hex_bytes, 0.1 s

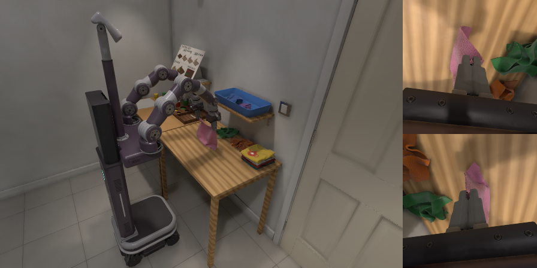R 108 761 1394, 12 99 12, -82 16 -54, 4. L -7 761 1571, 15 99 5, 83 -15 54, 3. Base. Camera 951, 1 50 86, 100 -2 0

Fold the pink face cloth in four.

80C89887B7E58027FFFB180576687D8218077FDFFF800800800
